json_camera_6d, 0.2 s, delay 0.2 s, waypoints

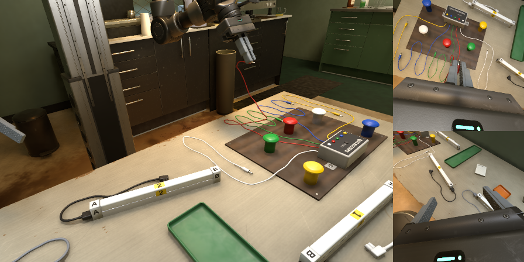R -379 23 436, 84 54 3, -8 19 -98, 110. L 158 -216 701, 43 90 4, -72 37 -58, 7. Base. Camera 407, -4 -87 -50
{"right": {"position": [-0.379, 0.023, 0.436], "rotation": [0.536, -0.820, -0.200, -0.080, 0.187, -0.979], "gripper": 0.110}, "left": {"position": [0.158, -0.216, 0.701], "rotation": [0.538, -0.224, -0.813, -0.724, 0.370, -0.582], "gripper": 0.007}, "base": [0.000, 0.000, 0.000]}

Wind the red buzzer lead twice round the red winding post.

{"right": {"position": [-0.379, 0.023, 0.436], "rotation": [0.536, -0.820, -0.200, -0.080, 0.187, -0.979], "gripper": 0.110}, "left": {"position": [0.157, -0.215, 0.700], "rotation": [0.538, -0.224, -0.813, -0.724, 0.370, -0.582], "gripper": 0.000}, "base": [0.000, 0.000, 0.000]}
